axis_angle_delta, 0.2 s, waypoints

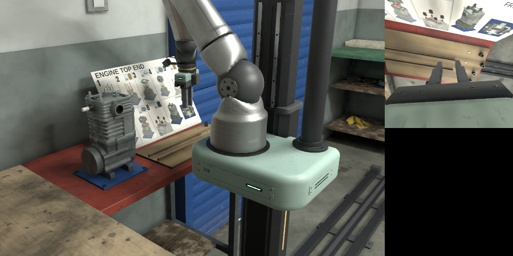R -199 -387 872, 0 0 -100, -96 -27 0, 28. Base. Camera 806 509 1273, -71 -62 -35, -65 76 -1

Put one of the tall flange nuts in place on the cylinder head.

position: -3.1 -0.2 -1.8; rotation: -0.03 -0.01 1.00 9.0
base: 0.0 0.0 0.0
